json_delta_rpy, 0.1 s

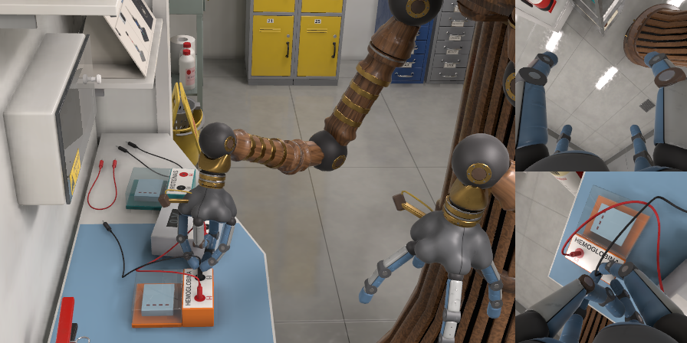R 658 -20 94, 22 32 -92, -51 -77 -38, 0, tips 0 35 122, 10 -2 178, 0 40 179, -11 -3 178. L 371 455 317, 9 -5 -99, -31 -95 2, 195, tips 0 110 179, 110 0 179, 0 -110 179, -110 0 179. Base. Camera 948 1249 1127, -27 -81 -52, -96 29 3

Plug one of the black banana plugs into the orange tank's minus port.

{"right": {"position": {"x": 0.2, "y": 0.5, "z": 2.9}, "ring": {"ring_x": 0.6, "ring_y": 1.0, "ring_z": -0.6}}}
